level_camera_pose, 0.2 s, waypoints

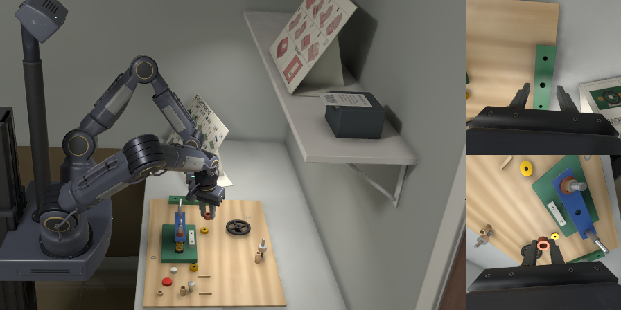R -2 1052 1569, 9 98 19, -91 0 42, 23. L -71 1142 1836, 0 100 0, -7 0 100, 55. Base. Camera 1190, 4 47 88, 100 -8 0
R499763642509598519409500542023 L482786709500600500493500600055 B500500500

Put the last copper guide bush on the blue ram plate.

R490756647509598519409500542019
